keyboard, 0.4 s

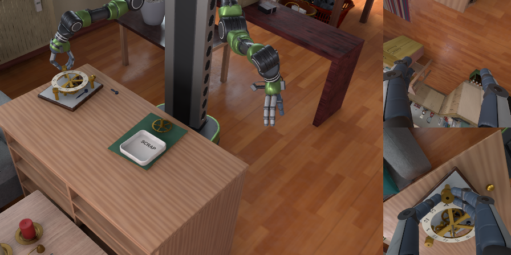R -560 1189 1733, 1 100 0, 92 -1 40, 18, tips 0 -19 144, 12 16 146, -12 18 146. L 355 1016 1205, 15 88 -45, 48 33 81, 126, tips 0 75 145, 12 -74 147, -12 -74 147. Base. Camera 2073, 3 67 74, 100 -4 0

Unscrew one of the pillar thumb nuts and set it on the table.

R> w1 e46 z7 thumb 0 -3 0 index 0 2 1 middle 0 2 0
